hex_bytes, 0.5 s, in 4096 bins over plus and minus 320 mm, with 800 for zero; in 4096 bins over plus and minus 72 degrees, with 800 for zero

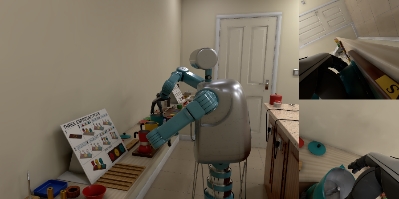R 52 359 1656, 0 100 0, -56 0 83, 94, tips 16 -7 124, 24 103 125, 6 102 125. L 60 505 1651, -76 34 56, -59 0 -81, 86, tips 15 5 124, 24 -97 125, 6 -96 126. Base. Camera 551, 0 16 99, 100 0 0

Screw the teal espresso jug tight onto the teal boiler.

7FF7FF7DF8078021AE0007FF7DE7FB80080080080081380080080080080080080041D800800800800800800800800800800800800
